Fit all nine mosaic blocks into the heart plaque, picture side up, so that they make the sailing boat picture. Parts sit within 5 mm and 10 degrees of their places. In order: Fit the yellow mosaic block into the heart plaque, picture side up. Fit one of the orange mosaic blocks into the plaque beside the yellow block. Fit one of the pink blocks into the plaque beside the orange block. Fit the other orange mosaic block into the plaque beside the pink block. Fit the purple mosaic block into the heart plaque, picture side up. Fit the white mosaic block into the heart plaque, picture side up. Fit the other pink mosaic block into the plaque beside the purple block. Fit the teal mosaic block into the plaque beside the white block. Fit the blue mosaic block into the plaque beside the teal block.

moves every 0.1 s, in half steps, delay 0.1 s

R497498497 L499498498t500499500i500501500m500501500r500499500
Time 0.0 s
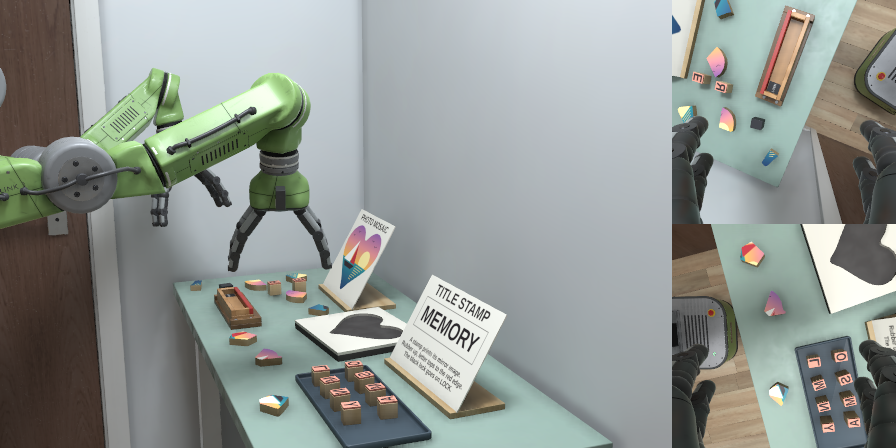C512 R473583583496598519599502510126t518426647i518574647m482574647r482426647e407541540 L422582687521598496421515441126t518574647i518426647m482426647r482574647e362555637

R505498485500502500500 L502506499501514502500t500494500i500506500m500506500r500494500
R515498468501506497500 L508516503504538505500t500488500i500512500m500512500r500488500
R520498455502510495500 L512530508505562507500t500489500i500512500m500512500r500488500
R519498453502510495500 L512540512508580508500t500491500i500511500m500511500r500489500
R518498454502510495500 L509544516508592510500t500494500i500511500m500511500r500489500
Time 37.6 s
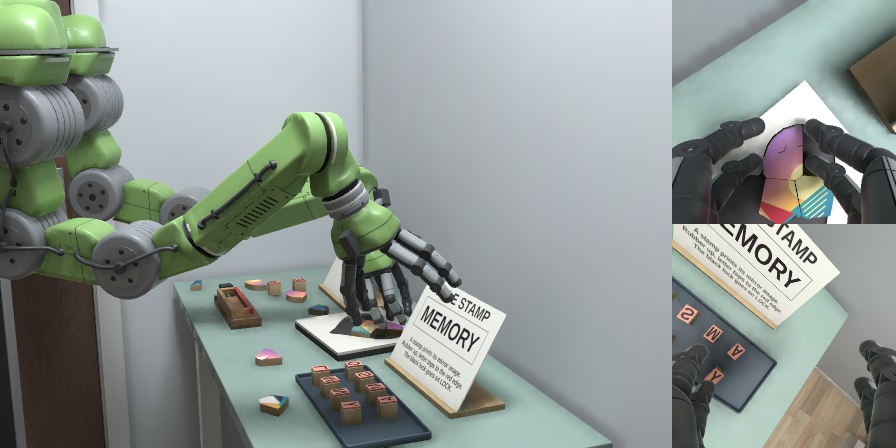C512 R519586536547588510579463451126t518426647i518574647m482574647r482426647e425572543 L522622628530595491471500404033t518525647i518476647m482472648r482528647e428576643

hold
hold
L483472511500496500500t500504500i500496500m500497500r500503500
L464448524501490502500
L437446541500480504500
L414460560500470506500
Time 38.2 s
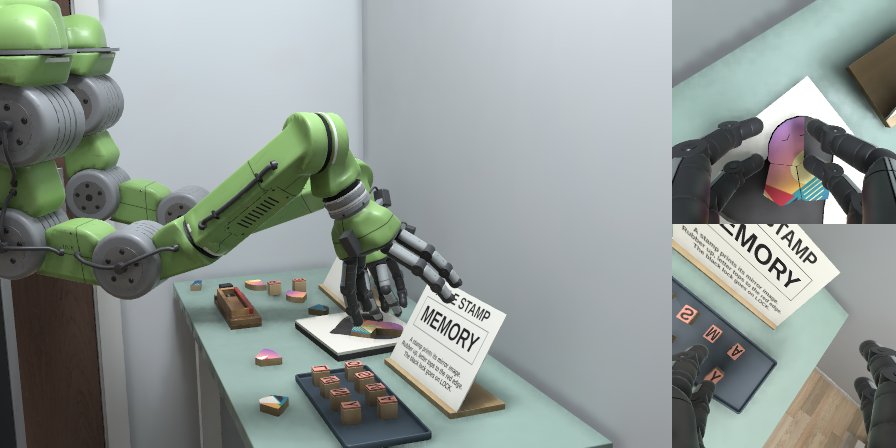C512 R519586536547588510579463451126t518426647i518574647m482574647r482426647e425572543 L519617630530595492474500403038t518527647i518473647m482473647r482527647e425575644

L409472579500460506500
L417482593500454506500
L431490605500448506500
L445494612502442506500
L455496616502440504500
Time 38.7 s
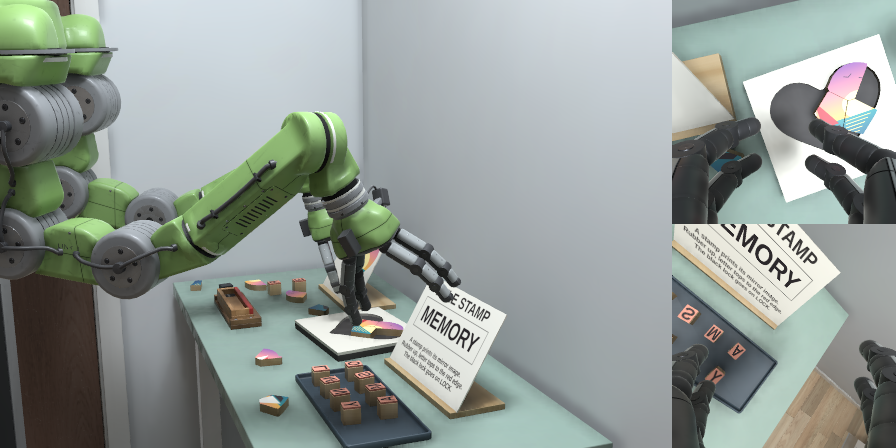C512 R518586536547588510579463451126t518426647i518574647m482574647r482426647e425572543 L497610654527596503516499401041t518529647i518472647m482472647r482528647e407578650

L462496618501438502500
L466500620501436502500
L466502620500436504500
L465506619498436505500
L463510615496434506500
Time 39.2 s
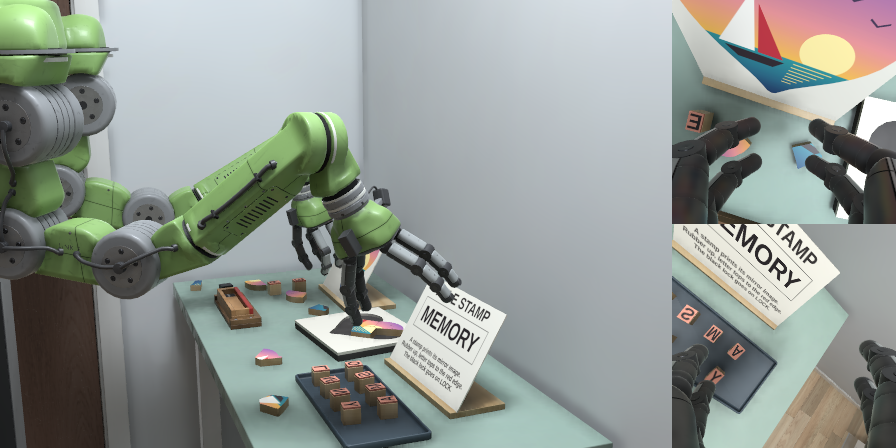C512 R519586536547588510579463451126t518426647i518574647m482574647r482426647e425572543 L488610682520597515562499422041t518529647i518472647m482472647r482528647e406578655

L461518609492430508500
L461524603490428506500
L468520594489422505500
L475512580489414505500
L483502568490410502500
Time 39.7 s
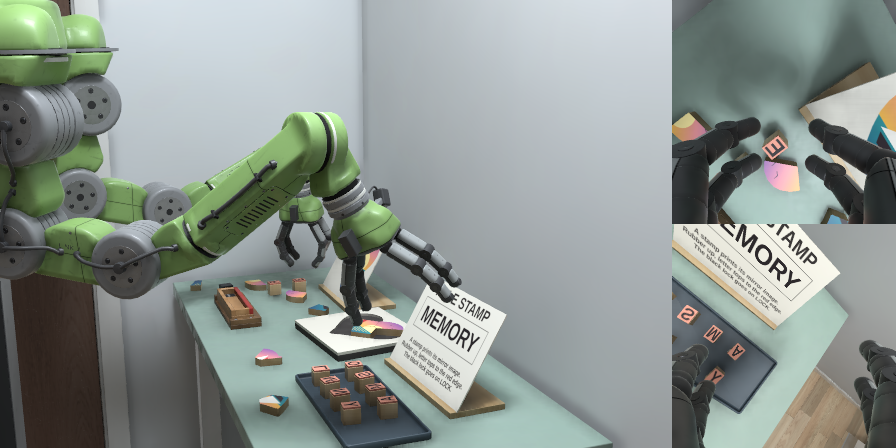C512 R519586536547588510579463451126t518426647i518574647m482574647r482426647e425572543 L478615710504599514597499476041t518529647i518472647m482472647r482528647e411577666

L492496558493408499500
L499490550495408498500
L502486542497406497500
L506484536497406497500
L509484533498406496500e525478535
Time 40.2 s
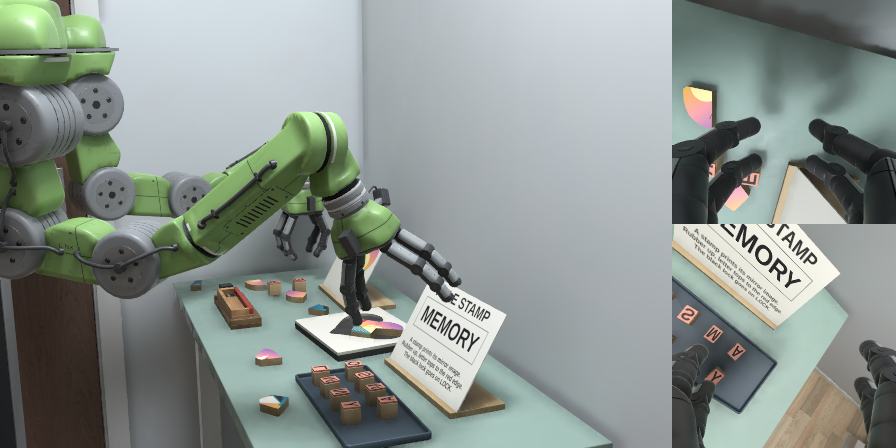C512 R519586536547588510579463451126t518426647i518574647m482574647r482426647e425572543 L476614725496600506582500558041t518529647i518472647m482472647r482528647e419573678

L510484530498410496500e521474530
L510486524499420498500e516478524
L508492518501436497500e513488516
Re502498499 L507496512501454497500e510498513
L505496507501476497500
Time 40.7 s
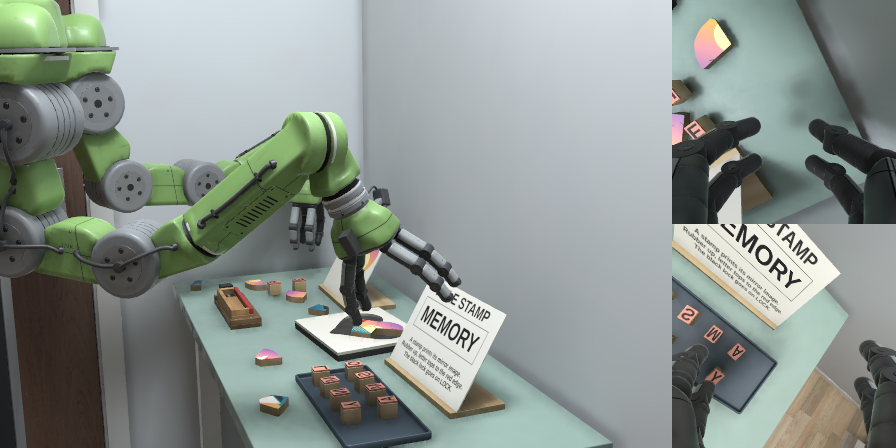C512 R519586536547588510579463451126t518426647i518574647m482574647r482426647e425572543 L479611733496600500519500598041t518529647i518472647m482472647r482528647e424568685

hold
hold
hold
L497498497500500500500
hold
B500497502
